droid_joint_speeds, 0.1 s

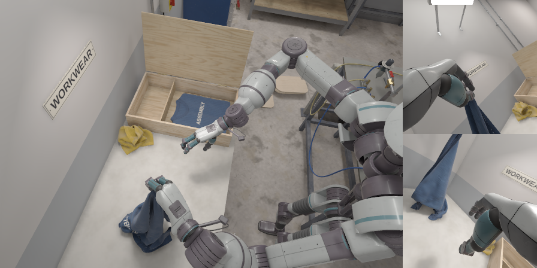R joints 100 54 -104 118 -149 37 -113, 696 -84 1116, 33 20 -92, 80 46 38, 89, tips 21 3 154, 30 113 155, 6 113 155. L joints 55 14 11 106 56 -79 -22, 768 234 1380, 59 -43 -69, -54 43 -72, 0, tips 23 -53 151, 31 -72 155, 6 -70 153. Torso joints 558. Base. Camera 626 497 2146, 5 -54 -84, -98 -19 6

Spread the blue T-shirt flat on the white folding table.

[-0.01, 0.05, 0.05, 0.06, -0.10, -0.02, 0.02, 0.25, 0.000, 0.000, 0.000, 0.000, 0.000, 0.000, 0.000, 0.000, 0.000, 0.21, -0.05, 0.03, -0.02, -0.09, 0.08, 0.10, 1.00, 0.000, 0.000, 0.000, 0.000, 0.000, 0.000, 0.000, 0.000, 0.000, -0.002, 0.000, 0.000, 0.00]
